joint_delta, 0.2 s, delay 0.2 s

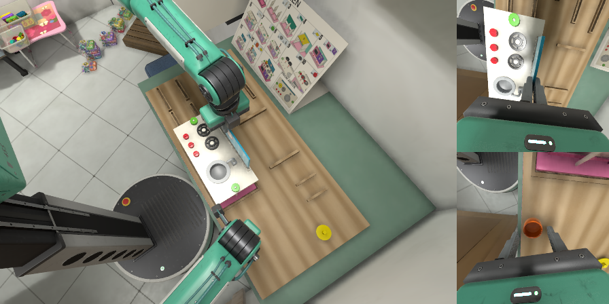R joints -21 24 -7 106 20 -81 91, 317 -341 866, 0 0 -100, 98 19 0, 59. L joints 59 7 -94 88 58 -84 -9, 463 -82 1021, 0 3 -100, 100 -8 0, 4. Torso joints 940. Base. Camera 321 -348 1620, 16 32 -93, 81 -58 -6

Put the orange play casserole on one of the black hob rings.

R507490492456492535490500 L493499496491494508496496 B500500500
